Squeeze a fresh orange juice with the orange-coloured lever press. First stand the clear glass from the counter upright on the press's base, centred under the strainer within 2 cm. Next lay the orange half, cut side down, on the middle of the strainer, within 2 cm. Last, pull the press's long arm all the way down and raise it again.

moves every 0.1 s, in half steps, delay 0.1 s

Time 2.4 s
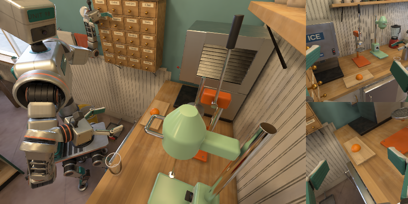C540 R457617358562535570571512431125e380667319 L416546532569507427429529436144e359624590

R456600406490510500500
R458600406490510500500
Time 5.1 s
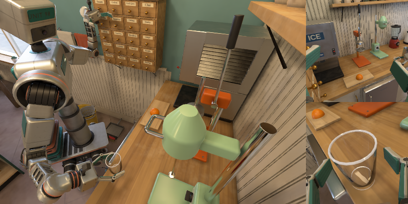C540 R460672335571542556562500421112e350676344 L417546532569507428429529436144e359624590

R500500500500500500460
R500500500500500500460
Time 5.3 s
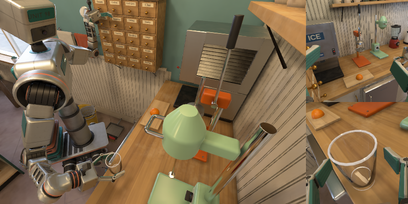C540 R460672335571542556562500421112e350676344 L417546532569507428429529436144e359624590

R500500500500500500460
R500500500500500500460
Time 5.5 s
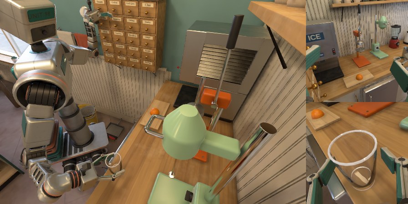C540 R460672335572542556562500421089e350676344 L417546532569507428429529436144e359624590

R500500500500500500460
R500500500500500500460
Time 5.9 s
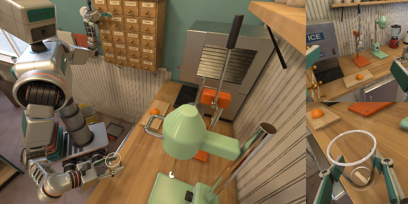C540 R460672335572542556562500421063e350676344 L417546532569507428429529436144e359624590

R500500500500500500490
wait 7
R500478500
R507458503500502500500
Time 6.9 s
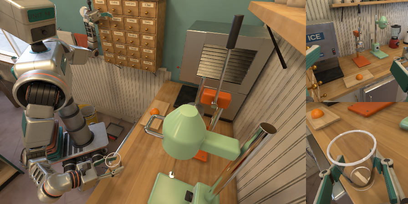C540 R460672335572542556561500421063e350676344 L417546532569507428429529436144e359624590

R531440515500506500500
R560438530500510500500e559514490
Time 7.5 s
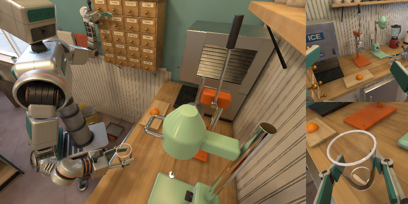C540 R476662343575543550555500416063e362679343 L417546532569507428429529436144e359624590

R626502562500522498500e597526546
R628502561500522500500e598520550
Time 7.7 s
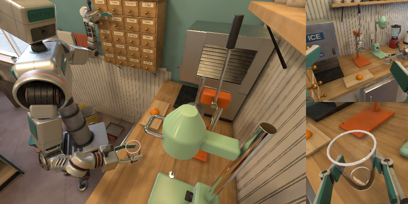C540 R487662348578542545550500413063e369681346 L417546532569507428429529436144e359624590

R628504561500522500500e592512539
R628502561500520498500e581500513
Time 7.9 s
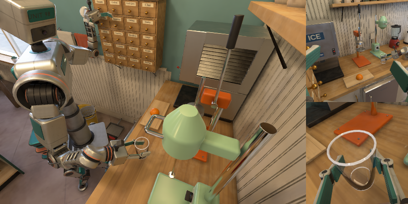C540 R497663353581542540545500410063e378683350 L417546532569507428429529436144e359624590

R622504560500520498500e576496505
R615504556500518498500e574494504
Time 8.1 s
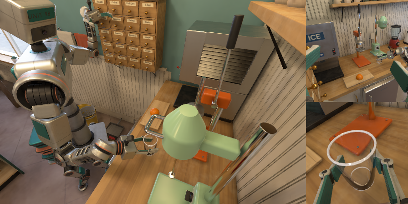C540 R508663358583543536539500408063e385684352 L417546532569507428429529436144e359624590

R593504547500516498500e560490496
R569502535500512500500e541482469
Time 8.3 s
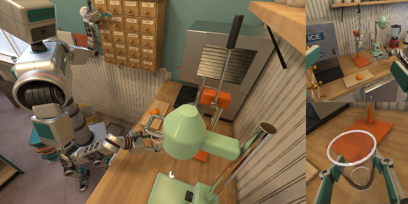C540 R518663363585542531535500406063e391683352 L417546532569507428429529436144e359624590

R538502520e520484462
Re507488472
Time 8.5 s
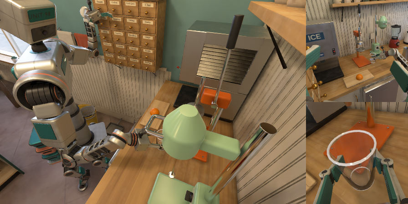C540 R523664366586542528531500405063e396682350 L417546532569507428429529436144e359624590

R505502503
hold
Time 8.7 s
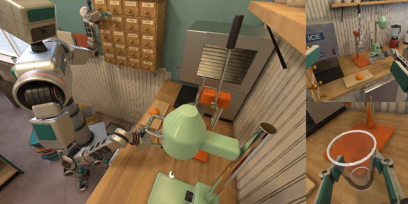C540 R524664366586542528531500405063e397681347 L417546532569507428429529436144e359624590

hold
hold
R517502505e512494490
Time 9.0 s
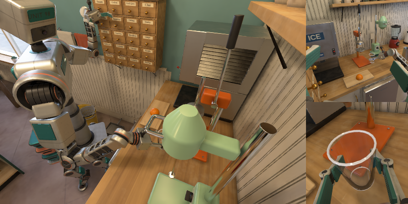C540 R525664366586542528531500405063e397681347 L417546532569507428429529436144e359624590

R539504512e527488481
R568506521e552476473
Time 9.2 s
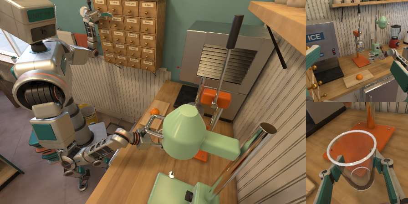C540 R526664367586542528531500405063e397681347 L416546532569507428429529436144e359624590

R590508527e571470476
R599506532e581468484
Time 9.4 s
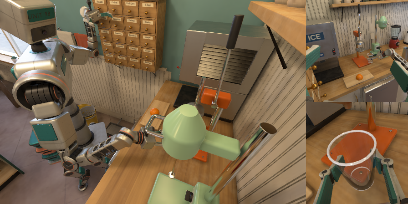C540 R530665368586542528531500405063e401679345 L417546532569507428429529436144e359624590

R597506532e581470496
R590504529e576472507
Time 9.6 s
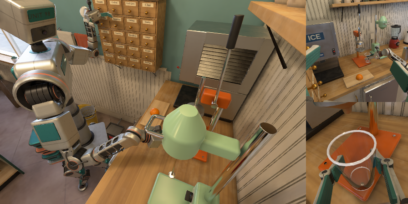C540 R538665371586543528531500405063e407676343 L417546532569507428429529436144e359624590

R586502526e572474516
R579500525
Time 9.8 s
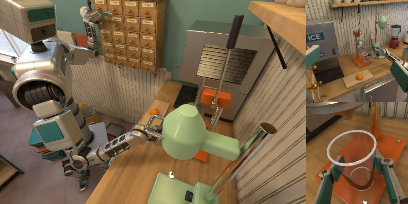C540 R548666374586543528531500405063e414674343 L417546532569507428429529436144e359624590

R573500524
R554504519
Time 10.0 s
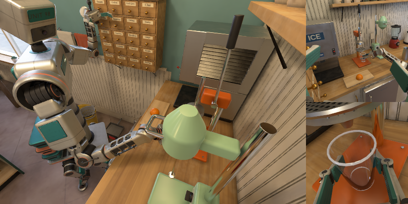C540 R555666376586543528531500405063e420671345 L417546532569507428429529436144e359624590

R535508512
hold
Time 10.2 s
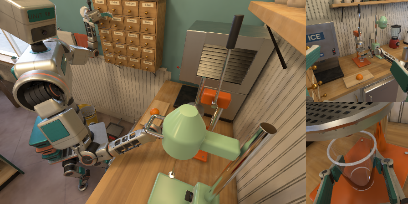C540 R559666377586543528531500405063e425670347 L417546532569507428429529436144e359624590

R507504503
hold
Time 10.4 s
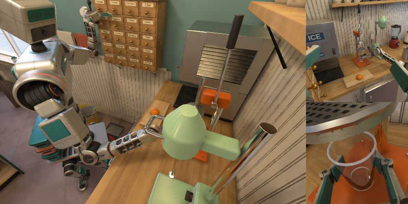C540 R561667378586542528531500405063e426670348 L417546532569507428429529436144e359624590

hold
R500500500
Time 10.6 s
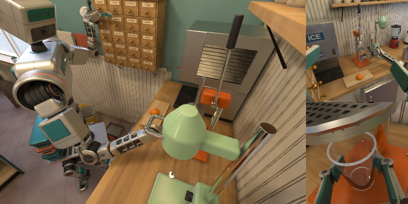C540 R561667378586542528531500405063e426669349 L417546532569507428429529436144e359624590

hold
R500500500500500500539
hold
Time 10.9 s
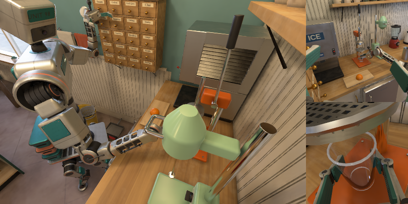C540 R561667378586542528531500405063e426669349 L417546532569507428429529436144e359624590

hold
hold
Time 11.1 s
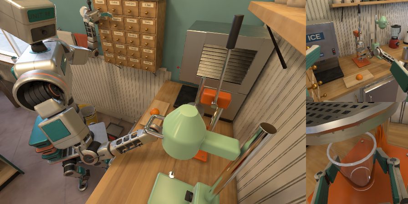C540 R561667378586542528531500405093e426669349 L417546532569507428429529436144e359624590

hold
hold
R491496495
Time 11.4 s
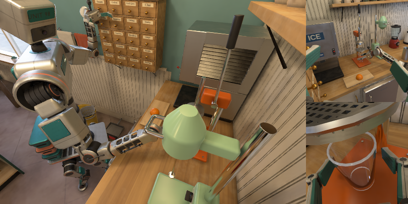C540 R561667378586542528531500405104e426669349 L417546532569507428429529436144e359624590

R474488490
R446474483
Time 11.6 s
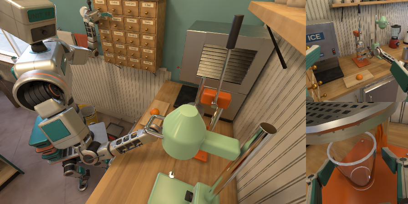C540 R561667378586542528531500405104e426670348 L417546532569507428429529436144e359624590

R419460475e446504442
R401452468
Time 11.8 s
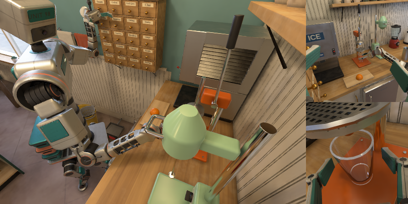C540 R555665376586542528531500405104e423670346 L417546532569507428429529436144e359624590

R393446465
R401452468
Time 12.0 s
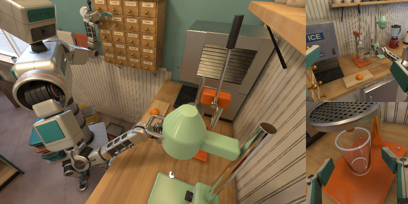C540 R547661373586542527530500405104e418671341 L417546532569507428429529436144e359624590

R421462477
R449476484
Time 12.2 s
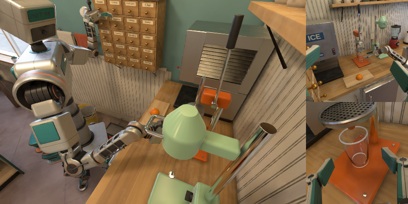C540 R539657371586542528530500405104e412671335 L416546532569507428429529436144e359624590

R474486492
hold
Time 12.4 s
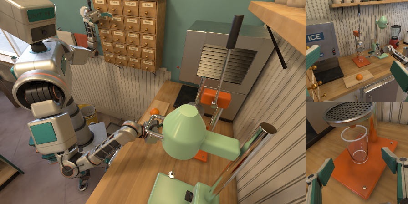C540 R534655369586542528530500405104e408670332 L416546532569507428429529436144e359624590

hold
hold
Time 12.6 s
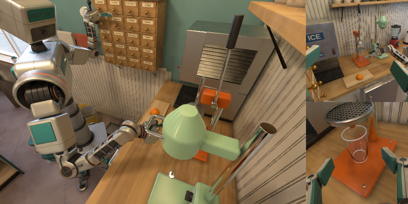C540 R534654369586542528531500405104e408670332 L417546532569507428429529436144e359624590

R488504514500494500508
R477506532500486500500
R457510558500476500500
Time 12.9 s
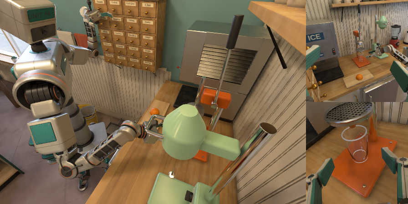C540 R534654370586542528531500405104e408670331 L417546532569507428429529436144e359624590

R442514579500468500500e472506493
R431516595500462500500
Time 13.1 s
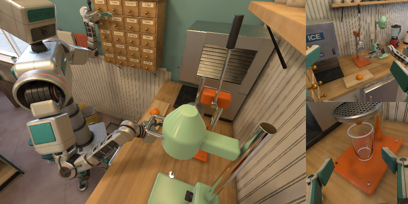C540 R531655373584542533537500407104e406670331 L417546532569507428429529436144e359624590

R424518602500458500500
R422518604500456500500
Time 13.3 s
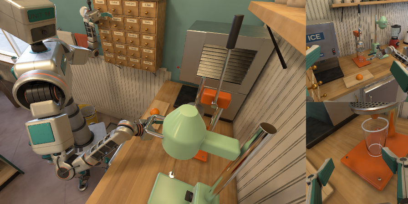C540 R525656381581542541546500411109e403671330 L416546532569507428429529436144e359624590

R421518607500456500500
R421518607500456500500e487498494
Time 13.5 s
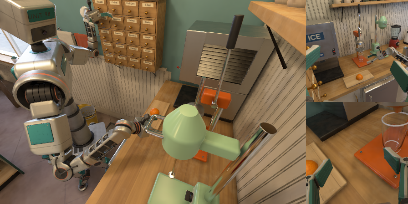C540 R519658390575542551556500417112e401671329 L417546532569507428429529436144e359624590

R420518605500456500500e493498497
R424518600502458502500
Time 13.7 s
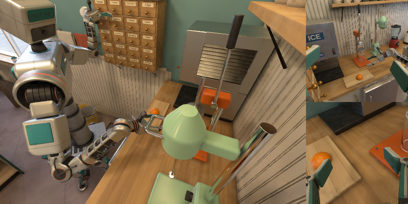C540 R512659399568542560566499425112e400670328 L417546532569507428429529436144e359624590

R429516593502460502500
R444512574502468502500
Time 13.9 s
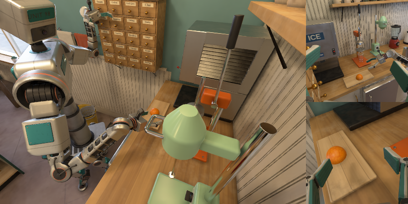C540 R506661407560542567575499433112e399670328 L417546532569507428429529436144e359624590

R460508553500476500500
R477506532500486500500
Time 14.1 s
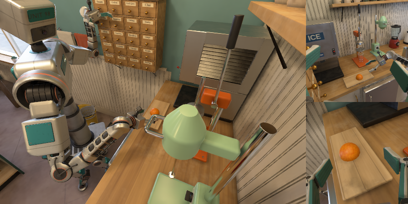C540 R500662414553542573581500441112e400670328 L417546532569507428429529436144e359624590

R488502514500492500500
hold
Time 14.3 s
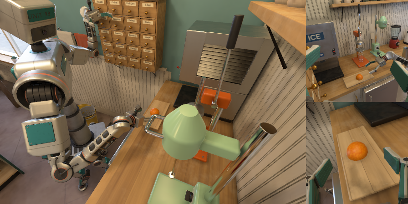C540 R498662417550542576583500445112e400670328 L417546532569507428429529436144e359624590

R500500500
hold
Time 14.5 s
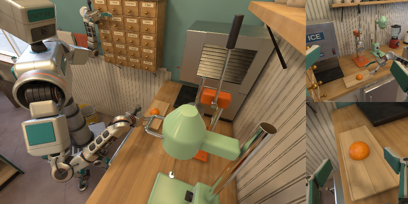C540 R497663418549542577584500446112e401670328 L417546532569507428429529436144e359624590

hold
R508510513
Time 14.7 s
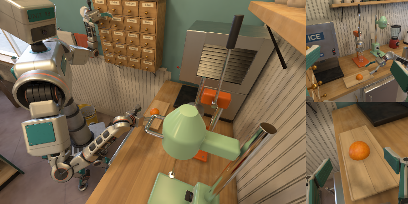C540 R497663418548542577585500447112e401670327 L417546532569507428429529436144e359624590

R517520528
R530538548
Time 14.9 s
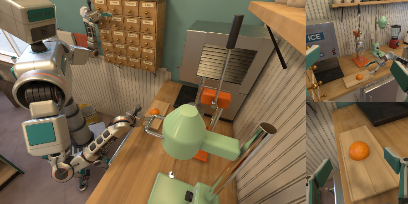C540 R498663419548542577585500447112e401670328 L416546532569507428429529436144e359624590

R537548561
R539550562e528524558
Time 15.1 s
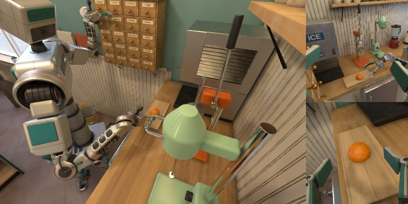C540 R501667423548542577585500447112e403671330 L417546532569507428429529436144e359624590

R534544557e526522556
R531538552e523518551
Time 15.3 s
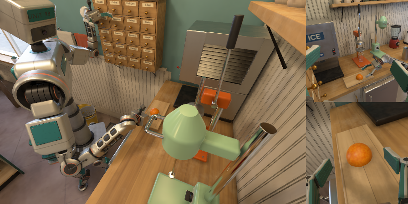C540 R504671429548542577585500447112e405673335 L417546532569507428429529436144e359624590

R528534548e522514545
R525528542e519510541
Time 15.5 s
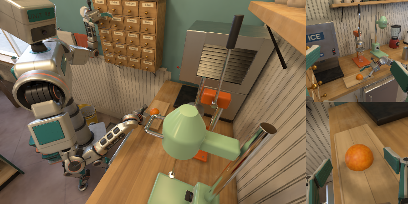C540 R507674433548542577585500447112e407675339 L417546532569507428429529436144e359624590

R522522535
R514516522
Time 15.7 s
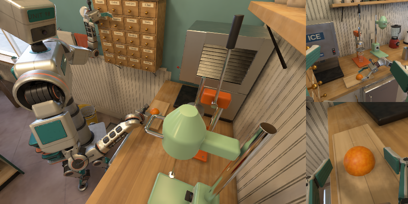C540 R508676436548542577585500447112e409676343 L417546532569507428429529436144e359624590

hold
hold
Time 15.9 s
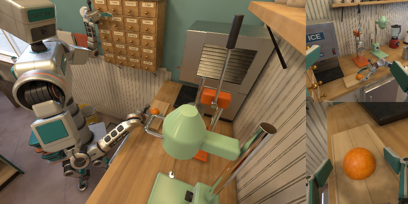C540 R510678438548542577585500447112e410676345 L417546532569507428429529436144e359624590

R500500502500500500460
R500500500500500500460
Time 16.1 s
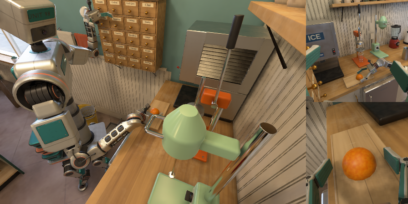C540 R510678439548542577585500447112e411676346 L417546532569507428429529436144e359624590

R500500500500500500460
R500500500500500500460
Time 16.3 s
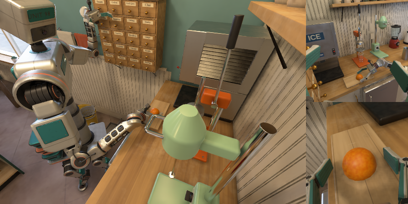C540 R510678439548542577585500447103e411676346 L417546532569507428429529436144e359624590

R500500500500500500460
R500500500500500500460
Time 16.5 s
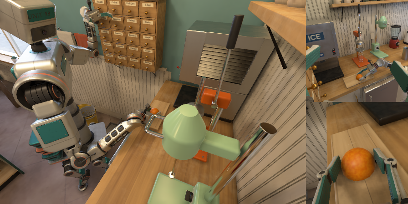C540 R510678439548542577585500447073e411676346 L417546532569507428429529436144e359624590

R500500500500500500490
R500500500500500500490
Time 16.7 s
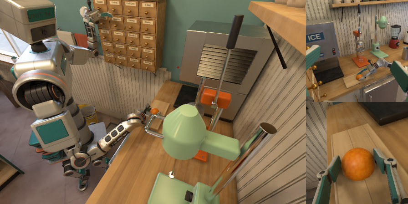C540 R510678439548542577585500447073e411676346 L417546532569507428429529436144e359624590

R500500500500500500490
R500500500500500500490
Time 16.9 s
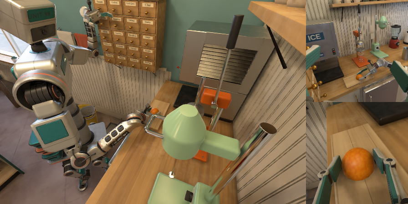C540 R510678439548542577585500447070e411676346 L417546532569507428429529436144e359624590

R500500500500500500490
R500500500500500500490
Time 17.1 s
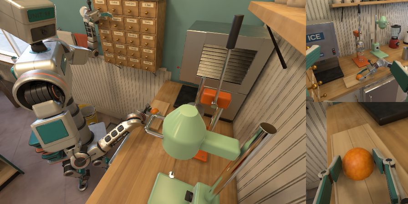C540 R510678439548542577585500447069e411676346 L417546532569507428429529436144e359624590

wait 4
R500478500
R501454496500502500500
